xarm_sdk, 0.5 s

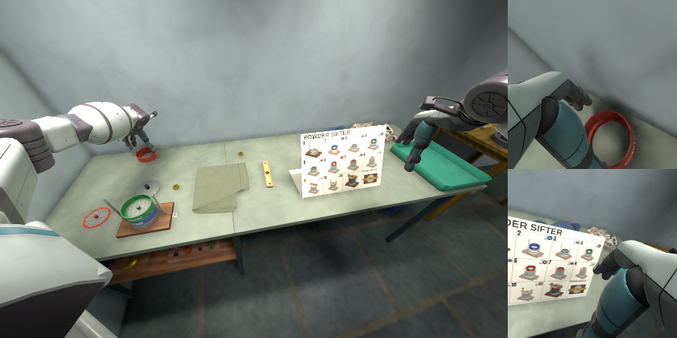R 751 -225 340, 0 0 -100, 100 0 0, 119, tips 21 -14 152, 30 130 154, 6 130 155. L 619 939 79, 0 0 -100, 11 -99 0, 119, tips 22 14 152, 30 -128 154, 5 -130 155. Base. Head 25 45. Camera 177 34 671, 65 30 -70, 42 -91 0
right.set_servo_cartesian([751.2, -225.1, 339.5, -180.0, 0.0, 90.0])
right.set_gripper_position(850)
right.move_thumb(21.3, -13.6, 151.9)
right.move_index(29.9, 129.6, 153.6)
right.move_middle(5.8, 130.3, 154.5)
left.set_servo_cartesian([619.1, 939.0, 79.1, 179.8, -0.2, 6.4])
left.set_gripper_position(850)
left.move_thumb(21.9, 13.9, 151.7)
left.move_index(29.8, -128.2, 154.1)
left.move_middle(5.4, -130.2, 154.6)
base.move(0.0, 0.0, 0.0)
head.move(24.6, 44.6)

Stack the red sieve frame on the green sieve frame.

right.set_servo_cartesian([751.0, -225.3, 339.7, -180.0, 0.0, 90.0])
right.move_thumb(21.2, -13.5, 151.9)
left.set_servo_cartesian([623.2, 940.1, 42.6, 179.8, -0.3, 6.4])
left.move_thumb(22.0, 14.1, 152.2)
left.move_index(29.8, -129.8, 153.8)
left.move_middle(5.4, -130.3, 154.6)
base.move(-0.1, 0.0, 0.0)
